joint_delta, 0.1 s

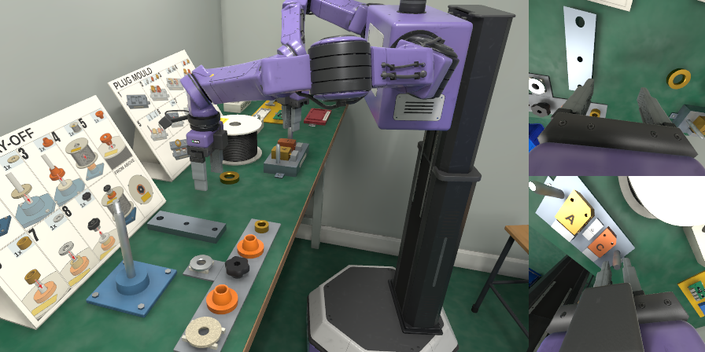R joints 112 36 62 131 -63 -79 67, 334 -85 90, 0 0 -100, 72 -70 0, 24. L joints 108 51 60 98 -54 -88 -126, 523 261 97, -1 0 -100, -24 -97 0, 78. Torso joints 730. Base. Camera 340 1093 553, 6 -88 -48, -100 -6 -1

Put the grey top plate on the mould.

R524557507510538466462540 L459513502423480525404500 B500500500
